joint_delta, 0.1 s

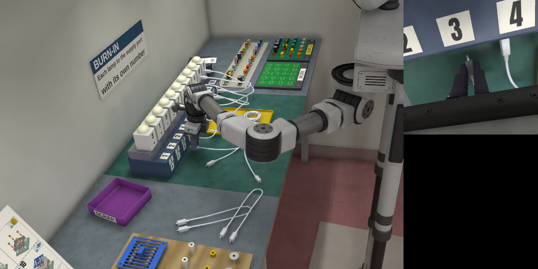R joints -59 95 88 105 92 83 133, 769 60 40, 18 1 -98, 2 -100 0, 11. Torso joints 560. Base. Camera 209 1192 926, 35 -75 -56, -93 -34 -13

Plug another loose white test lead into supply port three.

R515499503472497502514489 B500500500
